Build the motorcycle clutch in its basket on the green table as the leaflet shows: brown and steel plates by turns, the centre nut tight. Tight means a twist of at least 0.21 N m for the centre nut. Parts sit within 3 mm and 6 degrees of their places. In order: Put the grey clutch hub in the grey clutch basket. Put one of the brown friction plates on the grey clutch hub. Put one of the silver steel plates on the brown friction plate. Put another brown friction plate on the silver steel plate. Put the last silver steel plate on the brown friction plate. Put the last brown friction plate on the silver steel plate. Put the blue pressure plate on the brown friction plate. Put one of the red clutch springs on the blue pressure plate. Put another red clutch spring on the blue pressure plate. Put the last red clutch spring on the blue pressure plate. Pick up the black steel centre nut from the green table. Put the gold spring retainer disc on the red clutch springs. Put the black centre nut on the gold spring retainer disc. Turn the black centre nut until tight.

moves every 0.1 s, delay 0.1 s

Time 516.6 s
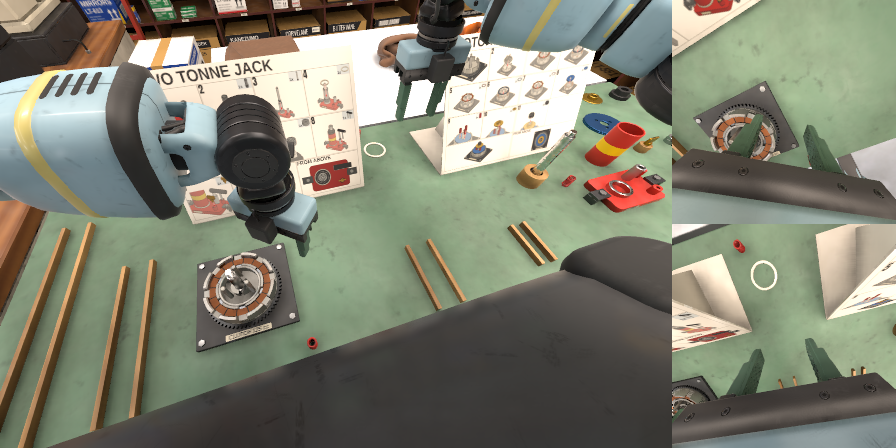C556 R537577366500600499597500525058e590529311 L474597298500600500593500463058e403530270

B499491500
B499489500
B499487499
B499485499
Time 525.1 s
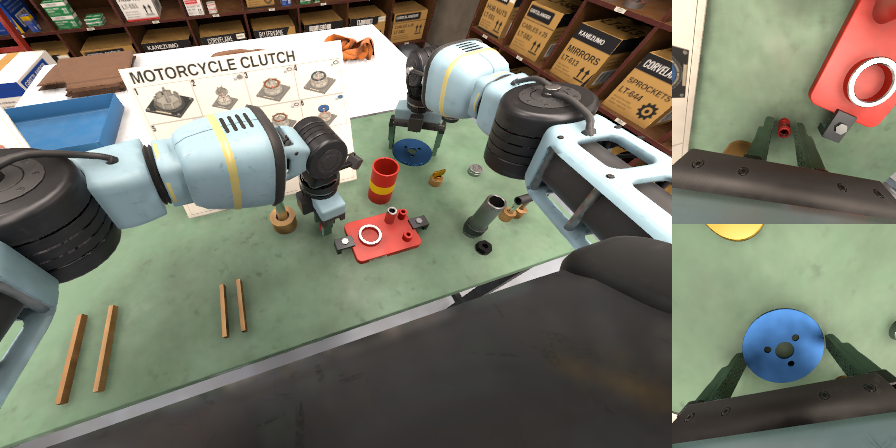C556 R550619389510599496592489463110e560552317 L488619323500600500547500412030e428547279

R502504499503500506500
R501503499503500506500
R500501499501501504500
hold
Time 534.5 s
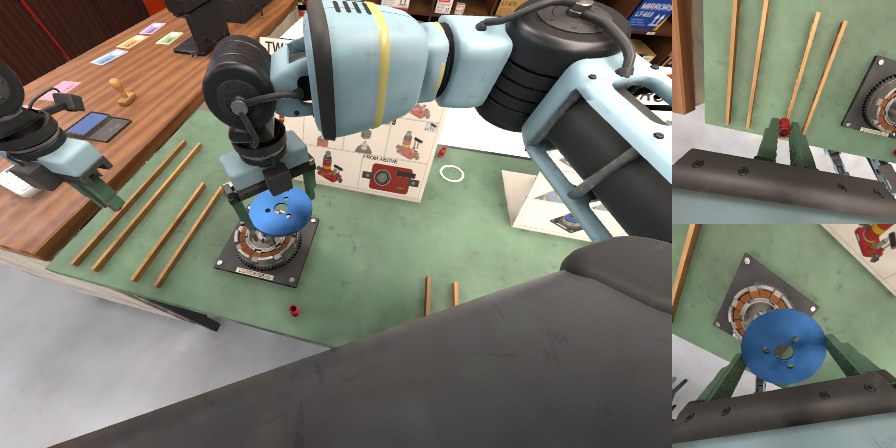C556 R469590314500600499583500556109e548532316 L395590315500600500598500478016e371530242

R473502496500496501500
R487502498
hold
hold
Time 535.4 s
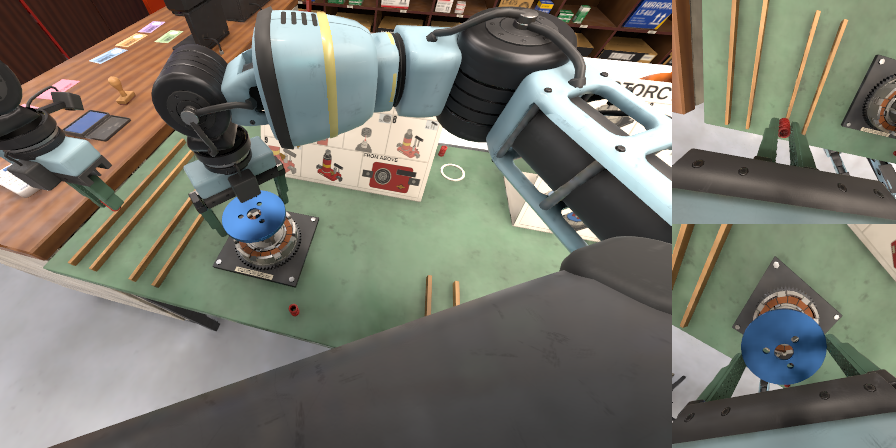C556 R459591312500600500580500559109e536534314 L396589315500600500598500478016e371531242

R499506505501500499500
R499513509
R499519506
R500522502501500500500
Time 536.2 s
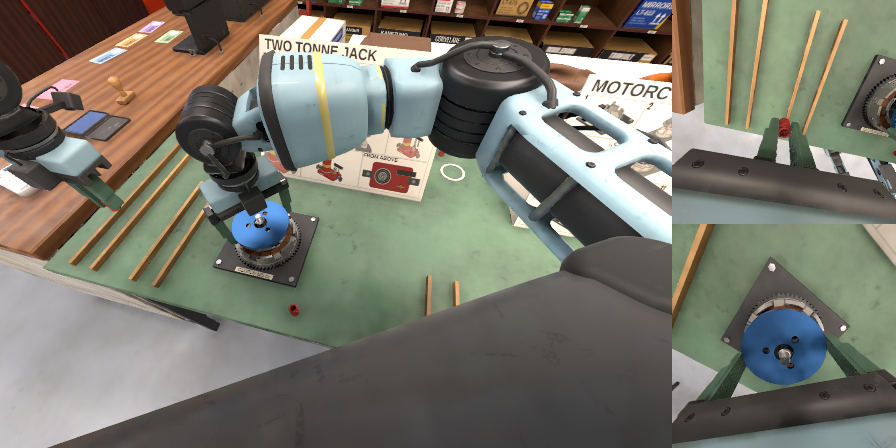C556 R459603315501600501580499559109e535540314 L396589315500600500598500478016e371531242

R500514500e500506500
R500514500e498506499
R500508500
hold
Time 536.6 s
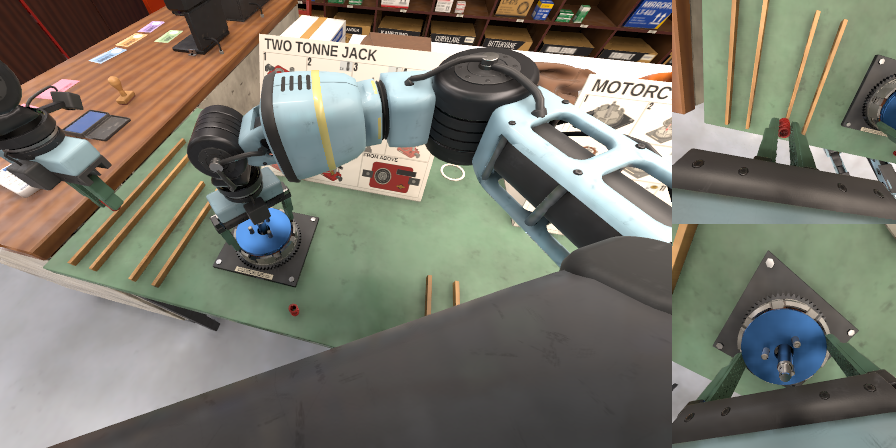C556 R459609315501600501580499560109e534543314 L396589315500600500598500478016e371531242

L500501500
hold
R500502499500500499510
hold
R500499499
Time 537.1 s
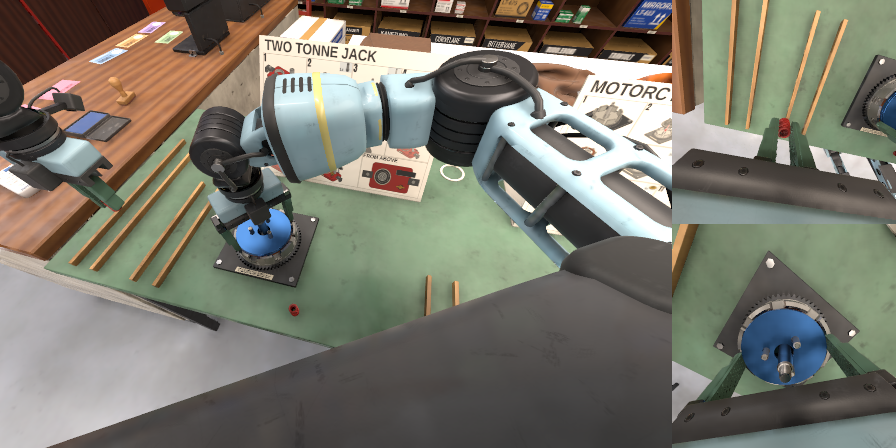C556 R458609315500600501581499559109e534543314 L396589315500600500598500478016e371531242

R500486500
R502471501 L502500500
R511460502501503500500 L514500501
R523458503500506500500 L527500503
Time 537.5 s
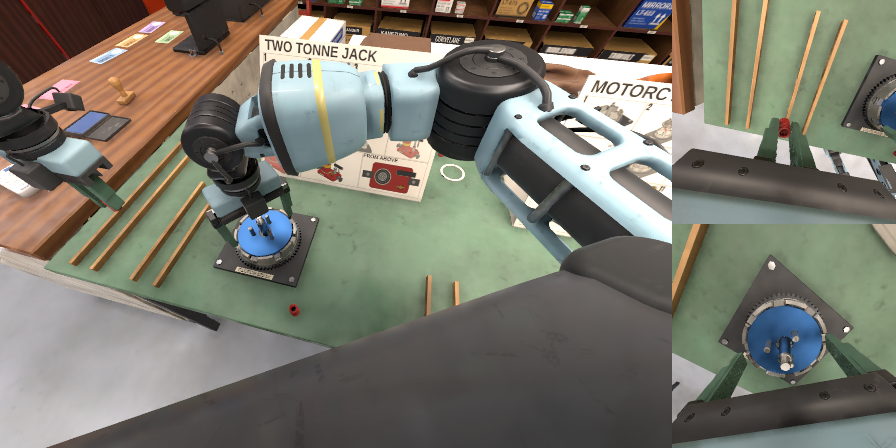C556 R459603315501600501580499559110e535540314 L396589315500600500598500478016e371531242

R535465504500507500500 L539500504
R544475505500508500460 L546500505500499500500
R549487505499508500460 L548501505
R553498505499508499460e551496502 L548501505500499500500e520495522
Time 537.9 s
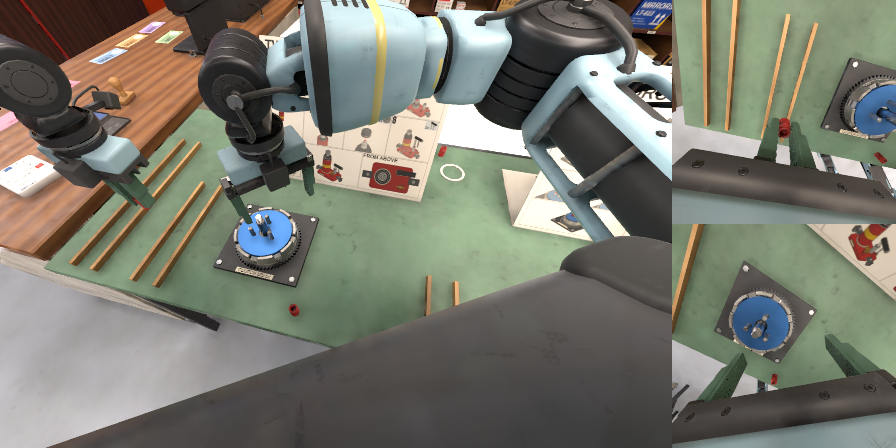C556 R473588316500600502586499551102e550531317 L412589317500600500598500479016e376531249

R554504504499508499460e551500499 L548501505
R554506504500508500460e552503495 L549500504
R554505504500508500471e554502491 L549500504
R553503505500508500500 L548499505
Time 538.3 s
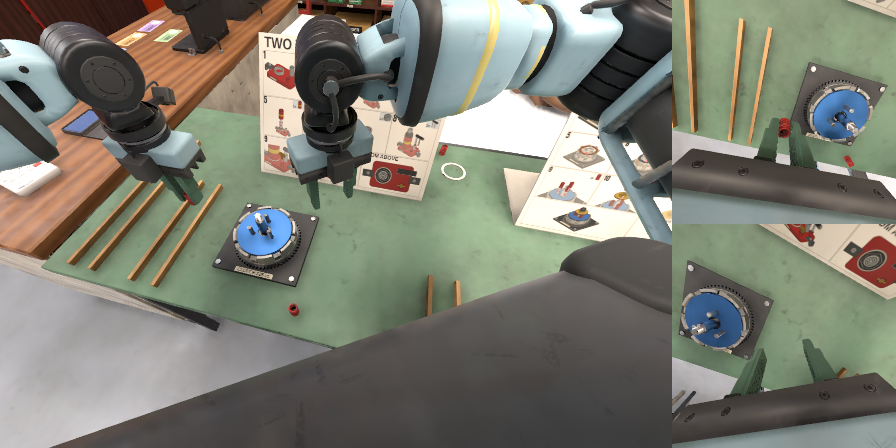C557 R497587318500600501592499539044e573530316 L433589318500600500598500480016e386529258

R553503505499508499500 L546502504500499499500
R553501506499508499500 L543501504
R553499508500508500500 L534500503
R553499510500507500500e545502474 L524500502
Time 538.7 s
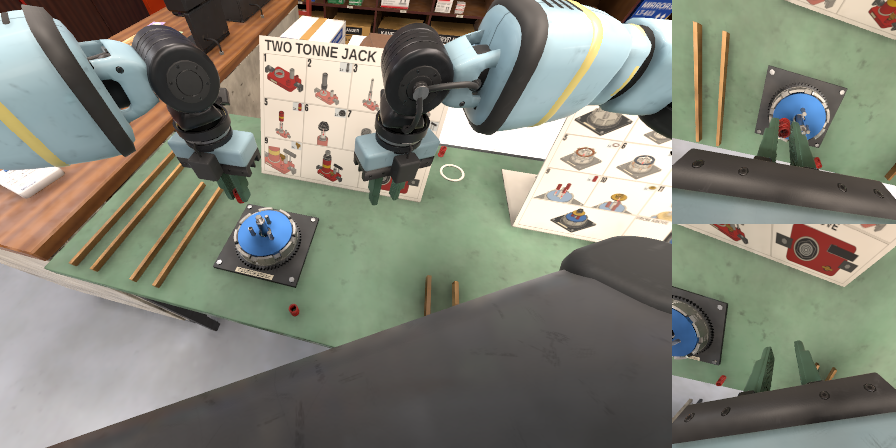C556 R520589321500600500596500528029e596533309 L453590320500600500598500481016e398530267

R552499512500507499500e540501474 L513500501
R551500515500508499500e535504473
R549502519500508500500e530506474
R549504523500508500500e525505477
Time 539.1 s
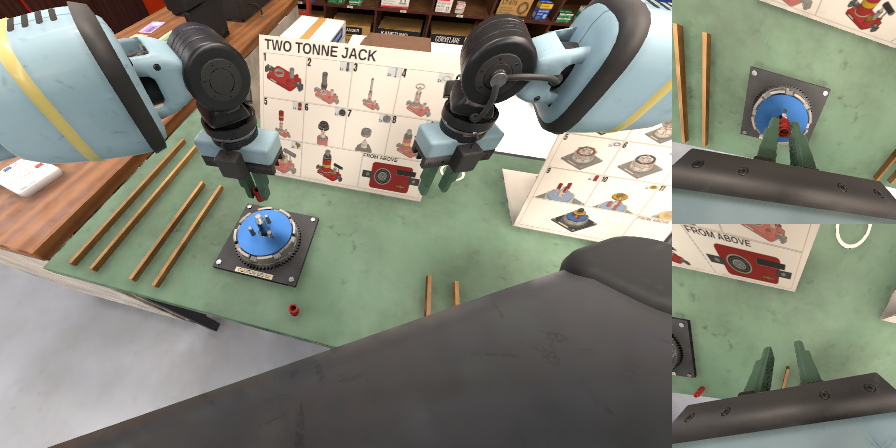C556 R543589326500600500599500516029e615534297 L460590321500600500598500481016e402530270

R546507526500508499500
R542508529500507499500 L500500500500499501500
R535508530500505500500
R528507529500503500500 L500501500500500500500
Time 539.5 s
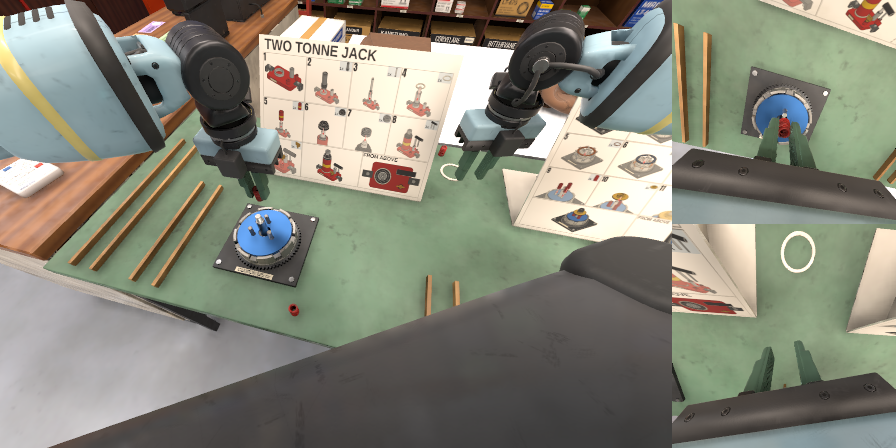C556 R564591337500600500600500505029e623537289 L460589321500600500598500481016e403529270

R522507530
R518508532 L499500500
R514508533
R511508534
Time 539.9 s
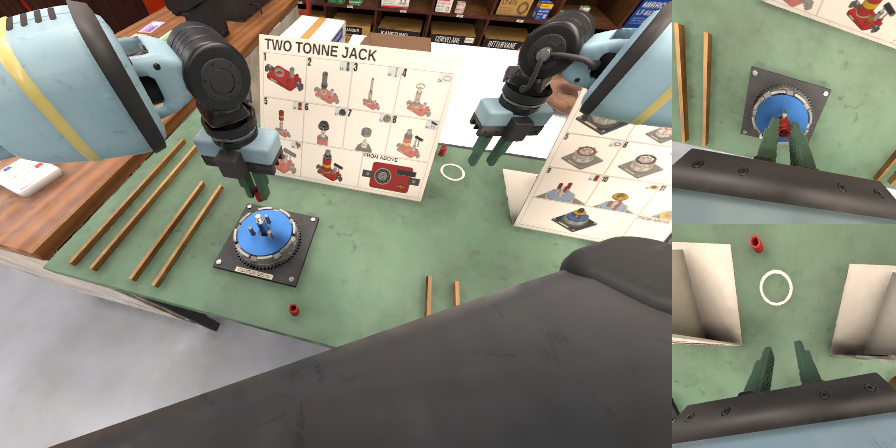C556 R575595351500600499600500502029e622538290 L460590321500600500598500481016e403529270

R508508535e481499519
R505509535e478499520
R502509536
R499511536
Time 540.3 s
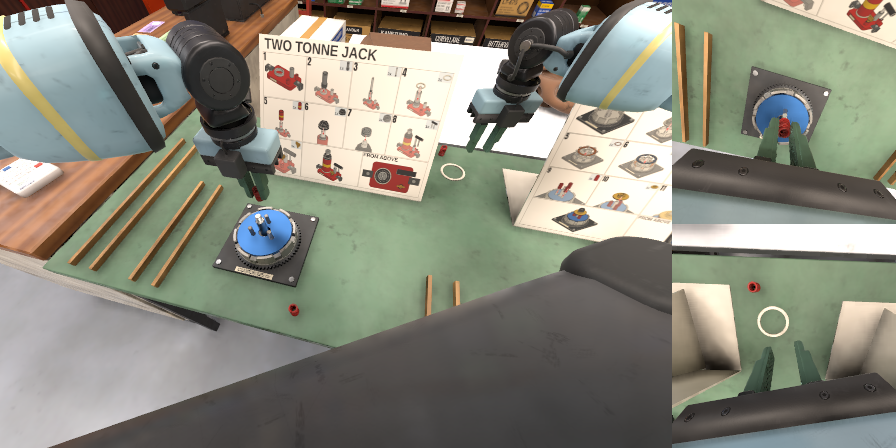C556 R579598366500600499600500502029e614538298 L460589321500600500598500481016e402529270

R495514534
R493516532
R492516528
R492514522
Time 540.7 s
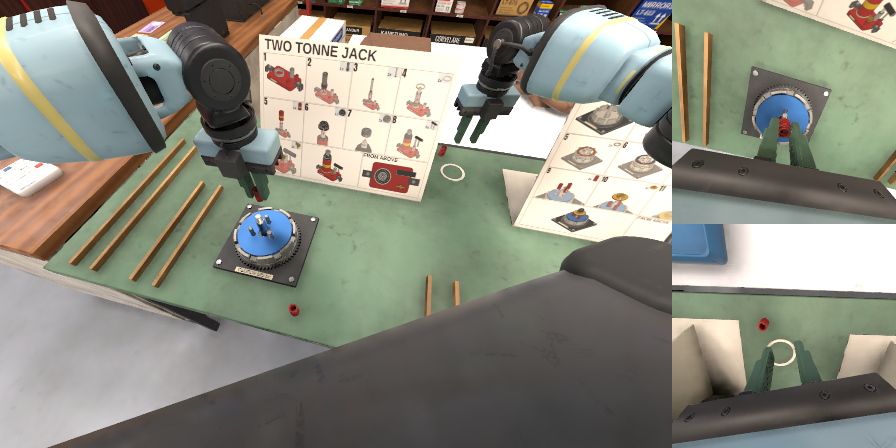C556 R578604381500600499600500502029e599542308 L460590321500600500598500481016e403530270

R494508512
R497502504
hold
hold
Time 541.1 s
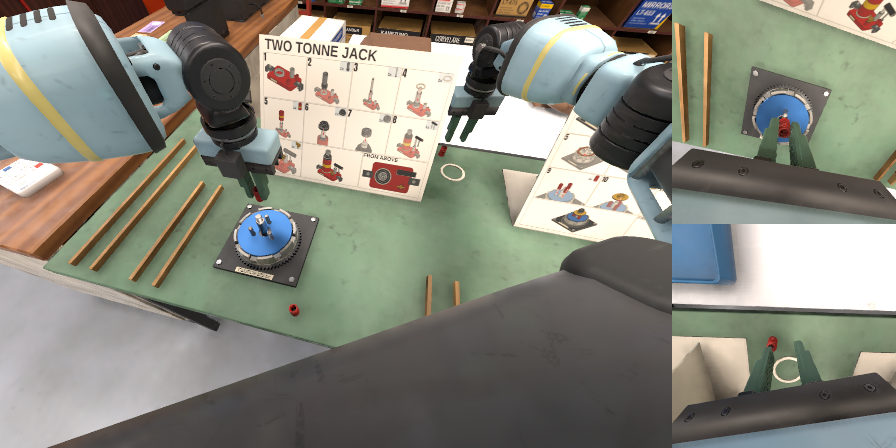C556 R576608387500600500600500502029e590544312 L460590321500600500598500481016e403530270

hold
hold
hold
R491506499 L501510496
R483511498500501501500 L502520493500500499500e496508499
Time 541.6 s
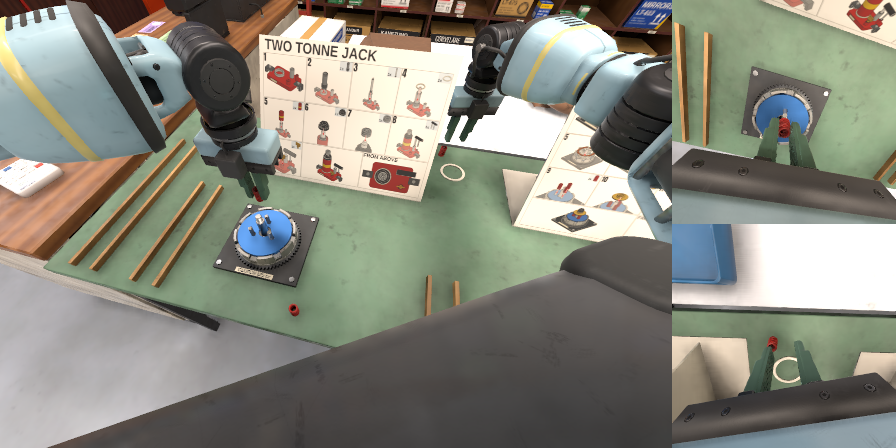C556 R575608387500600500600500502029e590544312 L460590321500600500598500481016e403530270

R486515498 L501523495e498507500
R494516500 L500520499e500508501
R499517500 L500518500
R501514500 L500515500
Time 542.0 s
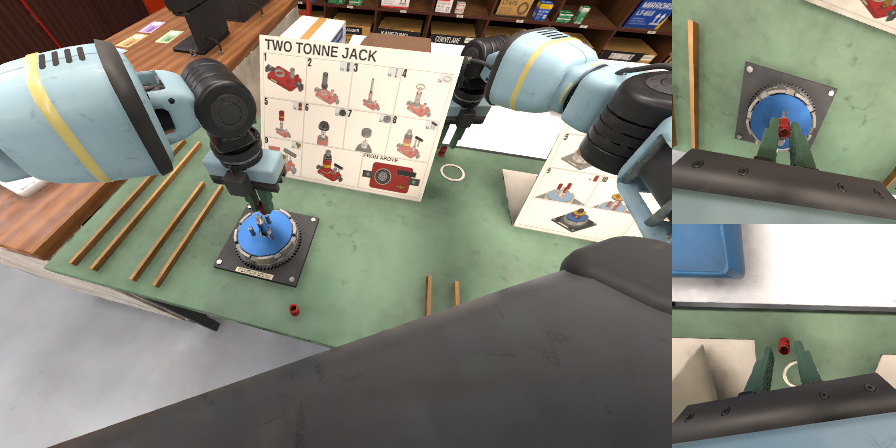C556 R570614386500600500600500501029e588547313 L460599319501600500598499481016e402533270

R500508500 L500515500
L500516500
L500510500
hold
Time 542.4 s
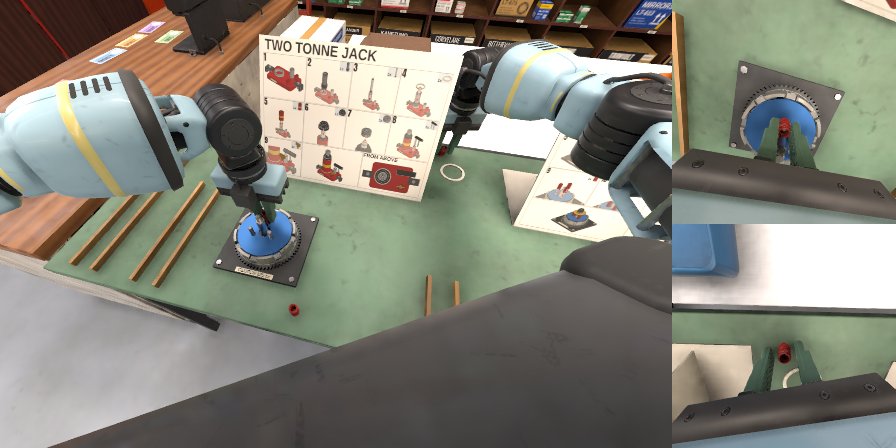C556 R570618386500600500600501501029e587549313 L460606319501600500598499481015e402537270

hold
R501500500500500500478
hold
R500500500
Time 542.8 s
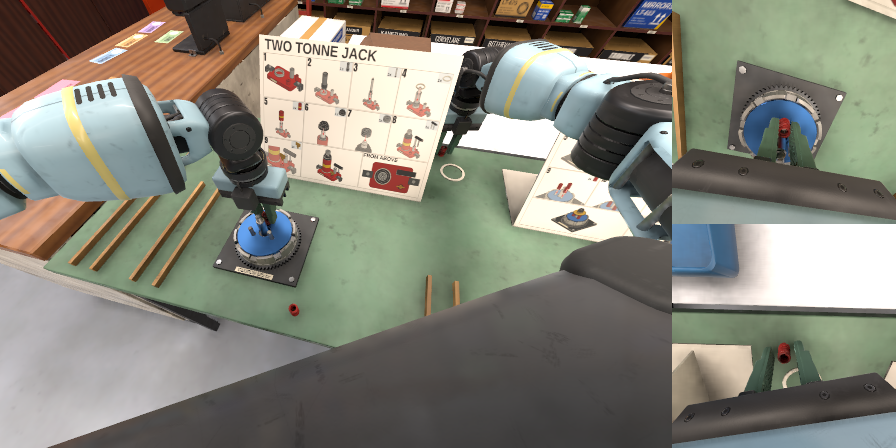C556 R571618386500600500600500501021e587549313 L460606319501600500598499481015e402538270

hold
hold
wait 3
L500500500500500500510
L500500500500500500506
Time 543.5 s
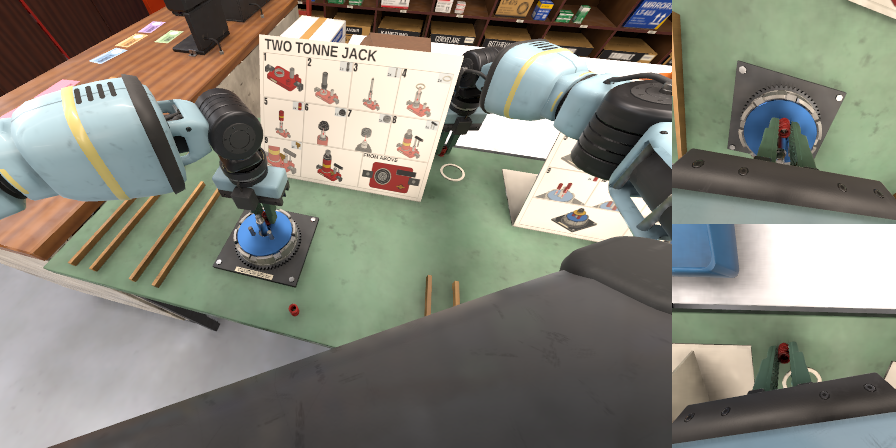C556 R570618386500600500600500501015e587549313 L460606319501600500598499481017e402538270

hold
hold
R503493499 L500492500
R510482498 L500478500
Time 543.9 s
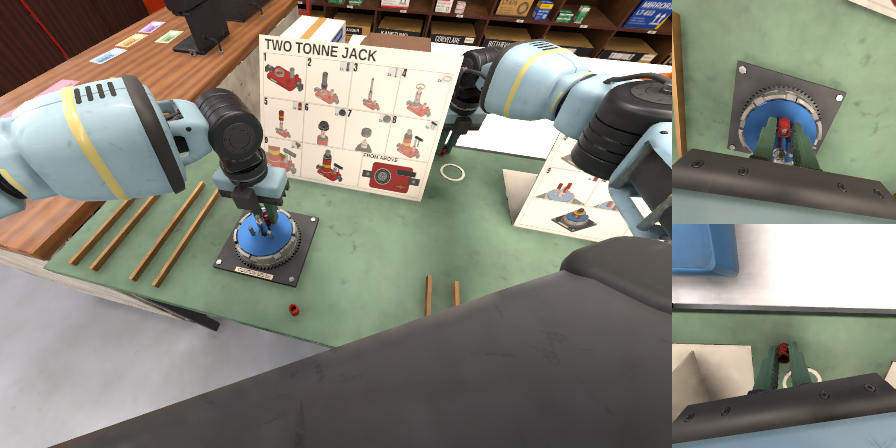C556 R570618386500600500600500501015e587549313 L460606319501600500598499481021e402538270

R515473493 L501466498
R517470485 L502461496e499476497
R515472476 L506469485
R511476468e539485478 L513486468
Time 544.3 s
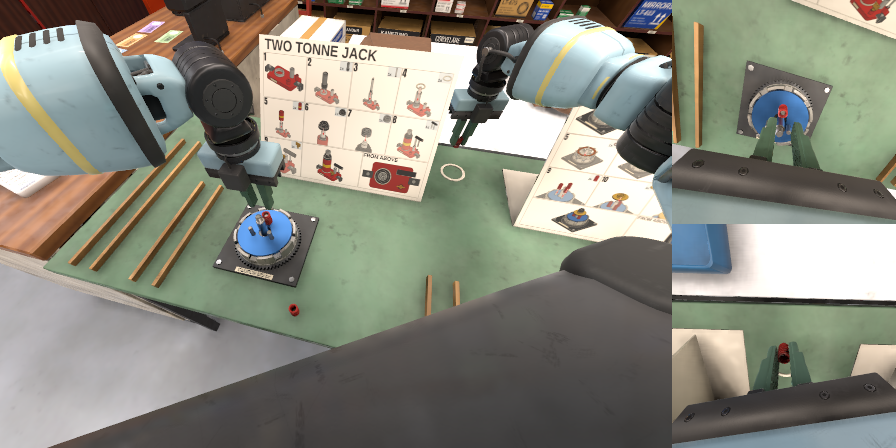C556 R577606381500600500600500501015e597544309 L461591317501600500598499481021e401530269

R505482463e537487475 L517502457500500500509
R500487460 L518512454
R497490459 L517519455
R493491460 L517523456
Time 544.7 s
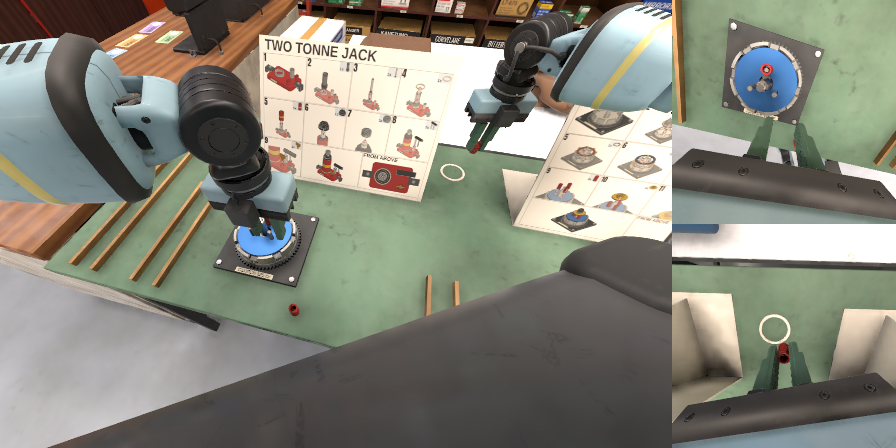C556 R579599365500600501600500501015e613539299 L468593299501600501598499481030e398528268

R488490460499499500500 L516524459e505509504
R483489458499498500500 L515525461e510509506
R477490456499497500500e512498486 L513524466
R472490456499495500500e508495491 L510519475500500500500
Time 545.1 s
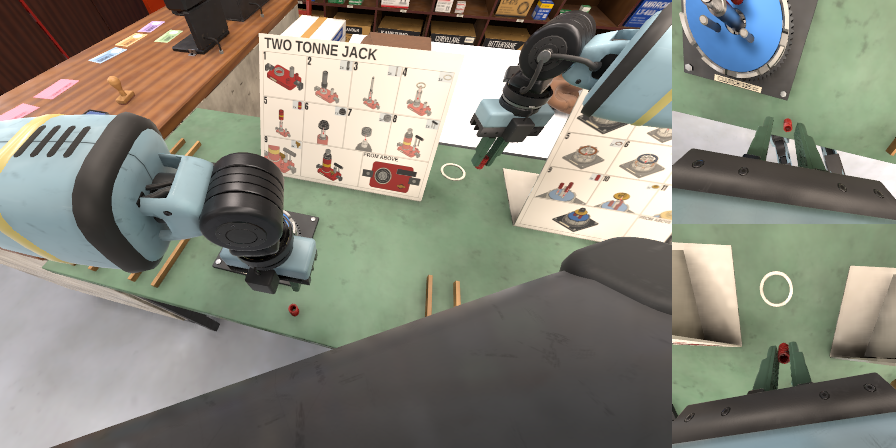C556 R573594346500600501600500503015e623538289 L475603280500600500598500481030e400531269

R467490458499495500500 L506513486
R465493460499495500500 L502507493
R468493466500496501500
R475495474499497501500 L500499501
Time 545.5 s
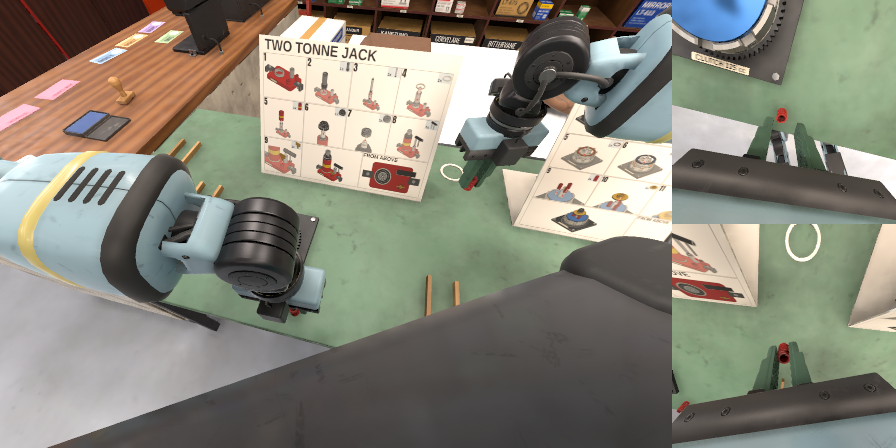C556 R559591329500600501599500511015e624537288 L477609275500600500598500481030e403535271

R484497484499498500500
R493500494
L500500500
hold
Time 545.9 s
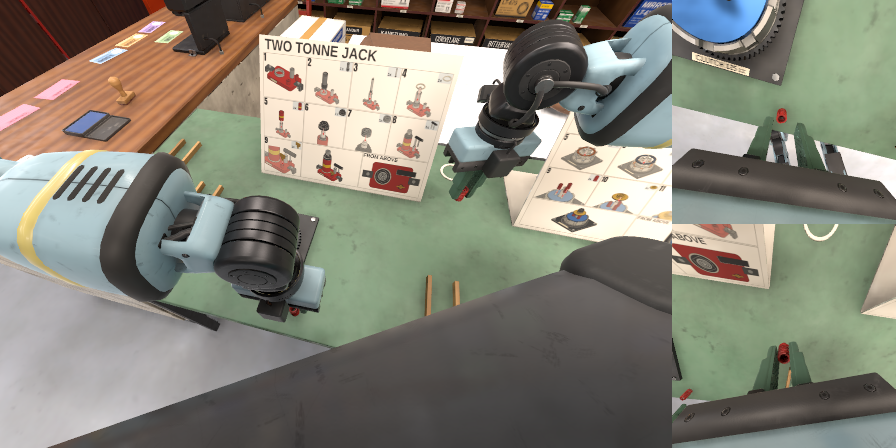C556 R553590323500600500599500513015e622536290 L477609275500600500598500481030e403534271

hold
L498508501500500501500
L497515501
L498516501
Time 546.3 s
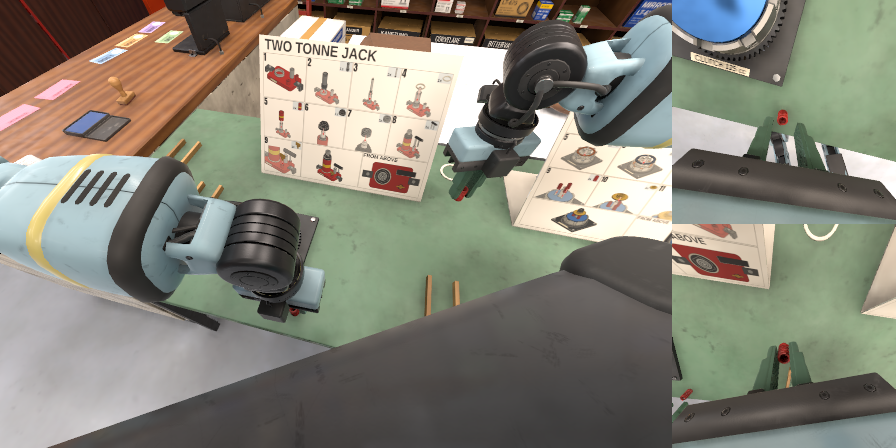C556 R553590323500600500599500513015e622536290 L477611275499600500598501482030e403535271

L499514500
L499513500
L500512500
L500507500
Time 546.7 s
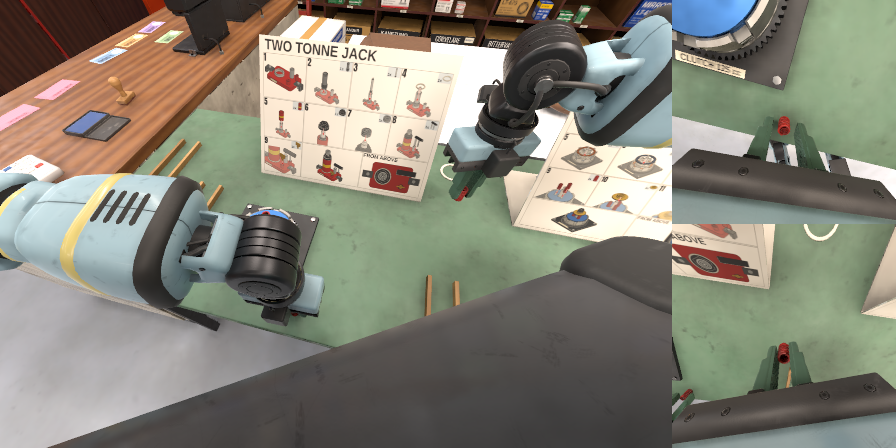C556 R553590323500600500599500513015e622536290 L476617276500600500598500482030e403539271

L500502500
hold
L500500500500500500477
hold
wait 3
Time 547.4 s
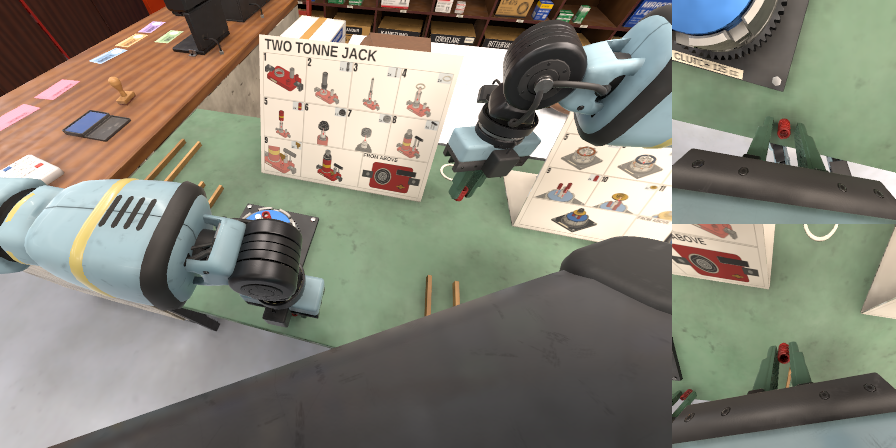C556 R553590323500600500599500513015e622536290 L476618276500600500598500482030e403541271

hold
hold
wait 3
L500486501500498500500
L499472504500495500500
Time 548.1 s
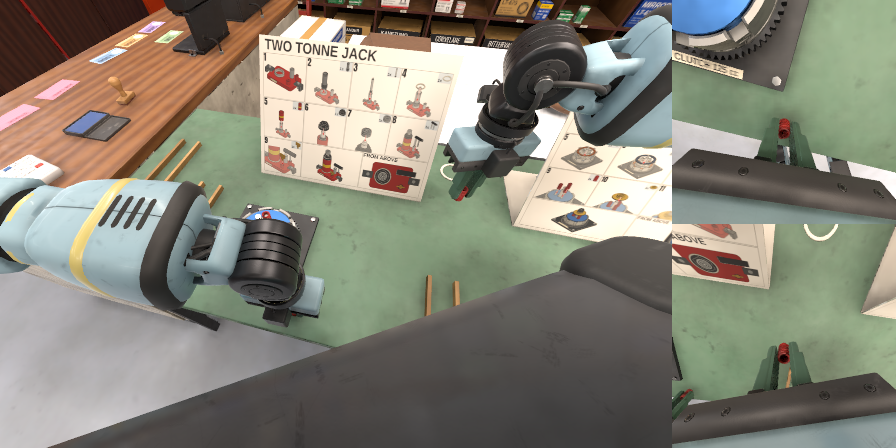C556 R553590323500600500599500513015e622536290 L476618276500600500598500482015e403541271

L495467513500490500500
L492467522499485500500
L489470530499483500500e495481495
L488474534500482500500
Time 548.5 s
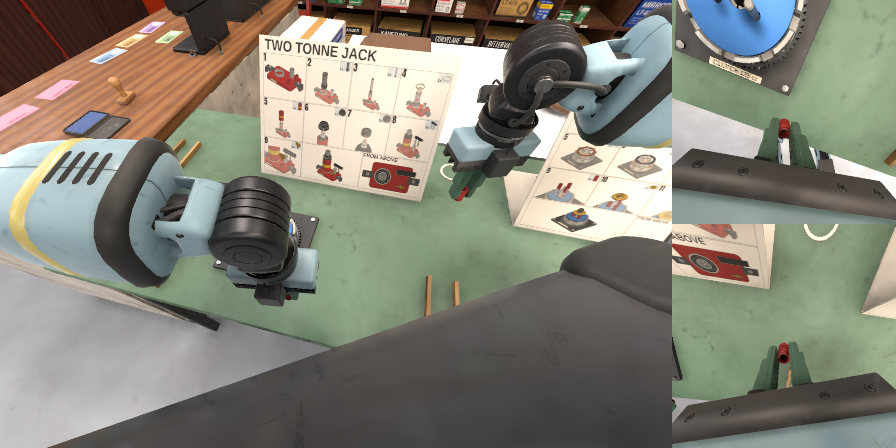C556 R553590323500600500599500513015e622536290 L474605281500600500600500496015e400534269

L487476535501482500500
L487478535500483500500
L486480536500483500500
L487483534501484500500
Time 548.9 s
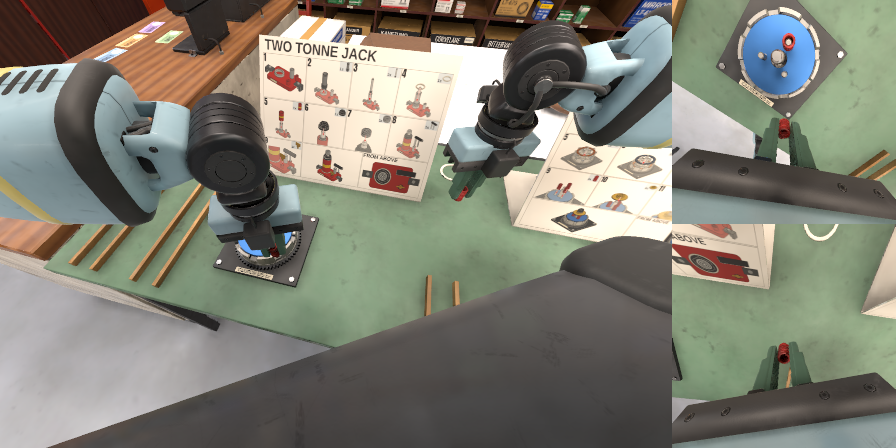C556 R553590323500600500599500513015e622536290 L469594296500600499597500523015e399528268

L489492527501487501500e504494501
L492499520500491501500
L496501511500495500500
hold
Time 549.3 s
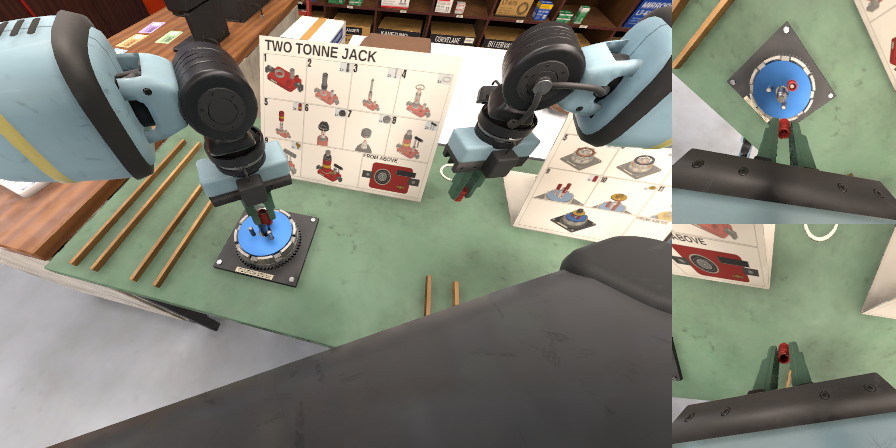C556 R553590323500600500599500513015e622536290 L464590309499600499591501542015e400527268

hold
L500500500
hold
hold
hold
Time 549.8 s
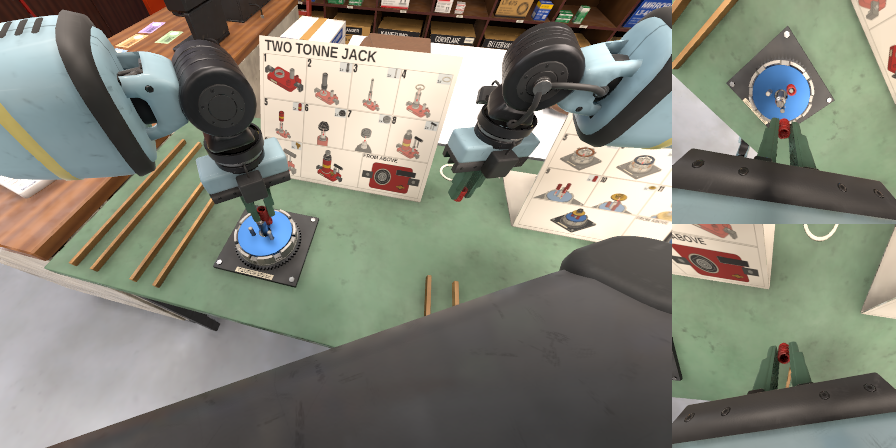C556 R553590323500600500599500513015e622536290 L464590310500600500590501543015e400527268

L498511499
L497521498
L498523499500500499500
L500520500
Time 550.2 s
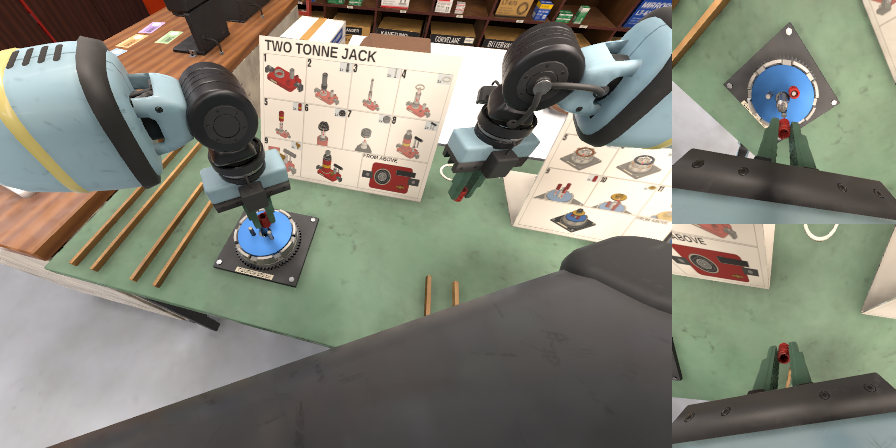C556 R553590323500600500599500513015e622536290 L463596309500600499590500543015e399530268

L500517500
L500514499
L500515500
L500515500e501504501
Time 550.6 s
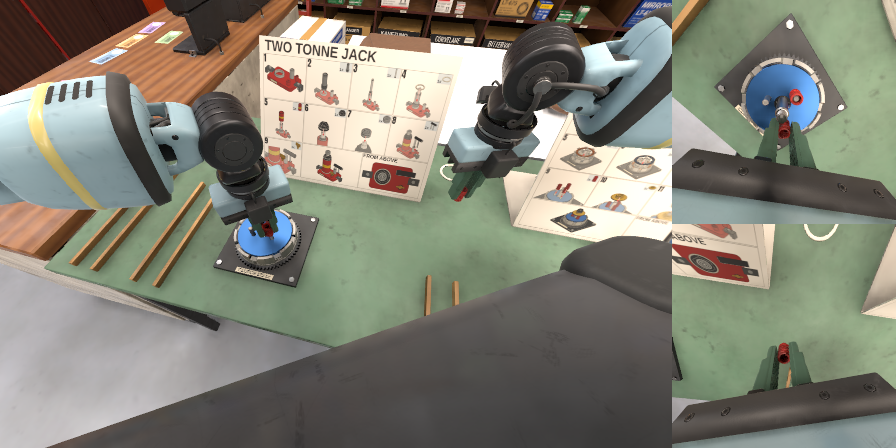C556 R553590323500600500599500513015e622536290 L463603309500600499590500543015e399534269

L500510500
hold
hold
hold
L500500500500500500510
